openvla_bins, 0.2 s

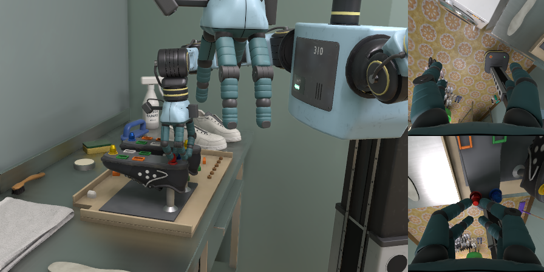R -60 43 1016, 5 97 25, 35 -25 90, 11, tips 19 -14 131, 19 14 131, -19 12 130, -19 -12 130. L 30 -39 494, -3 96 28, -23 -28 93, 112, tips 19 66 131, 19 -66 131, -19 -66 131, -19 66 131. Base. Camera 1413, 3 -96 -28

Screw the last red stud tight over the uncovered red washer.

127 129 126 126 164 139 0 128 130 128 128 127 127 128 127 128 128 129 128 128 128 128 128 128 128 255 128 128 128 128 128 128 128 128 128 128 128 128 128 128 128
